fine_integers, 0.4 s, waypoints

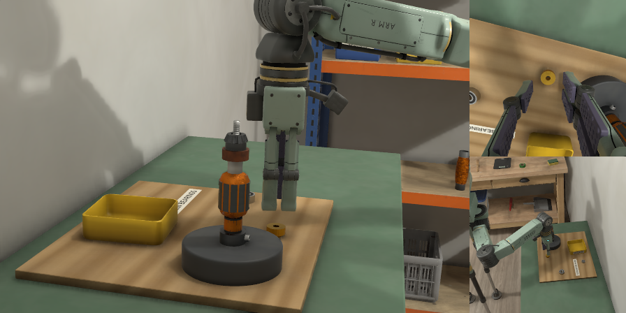R 632 -163 896, 0 0 -100, -23 97 0, 42. Camera 502 691 1160, 21 -95 -24, -97 -23 3
63226,-16266,89599,3602,-31190,-26,4197

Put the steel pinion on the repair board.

63825,-14417,102777,3610,-31170,-37,4197
